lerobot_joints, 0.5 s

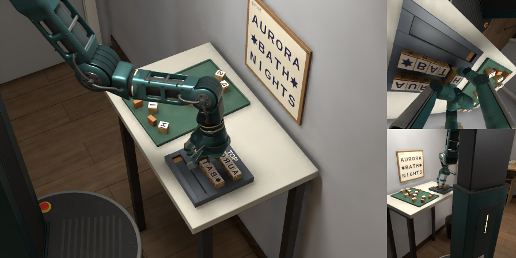R joints 19 22 70 -14 -80 -132, 472 -119 57, -16 34 -93, -37 85 37, 32, tips 0 30 106, 19 11 158, -19 11 158. Torso joints 791. Base. Camera 391 -1190 1357, 4 67 -74, 100 -8 -2
{"j1.pos": 18.7, "j2.pos": 22.3, "j3.pos": 69.6, "j4.pos": -13.7, "j5.pos": -80.1, "j6.pos": -131.8, "grip.pos": 22, "thumb_x.pos": 0.0, "thumb_y.pos": 29.5, "thumb_z.pos": 106.4, "index_x.pos": 19.0, "index_y.pos": 11.0, "index_z.pos": 157.6, "middle_x.pos": -18.6, "middle_y.pos": 10.7, "middle_z.pos": 157.9, "t1.pos": 791.3, "forward.pos": 0.0, "left.pos": 0.0, "turn_left.pos": 0.0}

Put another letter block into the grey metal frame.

{"j1.pos": 18.8, "j2.pos": 22.2, "j3.pos": 69.1, "j4.pos": -13.6, "j5.pos": -79.3, "j6.pos": -131.5, "grip.pos": 11, "thumb_x.pos": 0.0, "thumb_y.pos": 29.5, "thumb_z.pos": 106.5, "index_x.pos": 8.0, "index_y.pos": 4.8, "index_z.pos": 153.4, "middle_x.pos": -7.4, "middle_y.pos": 4.4, "middle_z.pos": 153.3, "t1.pos": 791.3, "forward.pos": 0.0, "left.pos": 0.0, "turn_left.pos": 0.0}
